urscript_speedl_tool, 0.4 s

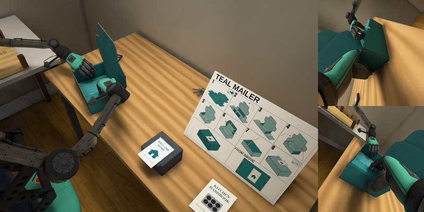R -247 776 796, -19 94 29, -49 -35 80, 47, tips 15 15 124, 21 77 126, 4 77 125, -12 78 122, -28 80 109. L -369 828 997, 55 83 5, -57 34 75, 3, tips 8 -44 122, 21 -60 123, 4 -66 124, -12 -71 122, -29 -82 109. Base. Camera 848, 0 73 69, 100 0 0

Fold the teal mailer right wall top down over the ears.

speedl(in_tool([0.000, -0.006, 0.040, 0.61, -0.01, 0.00]), a=5) # right
rq_move(137) # right
set_thumb([0.000, 0.002, 0.000]) # right
set_index([0.000, 0.000, 0.000]) # right
set_middle([0.000, -0.002, 0.000]) # right
set_ring([0.000, 0.000, 0.000]) # right
set_little([0.000, 0.000, 0.000]) # right
speedl(in_tool([0.000, 0.000, 0.000, 0.00, 0.00, 0.00]), a=5) # left
rq_move(255) # left
set_thumb([0.000, 0.000, 0.000]) # left
set_index([0.000, 0.000, 0.000]) # left
set_middle([0.000, 0.000, 0.000]) # left
set_ring([0.000, 0.000, 0.000]) # left
set_little([0.000, 0.000, 0.000]) # left
set_base([0.000, 0.000, 0.000])
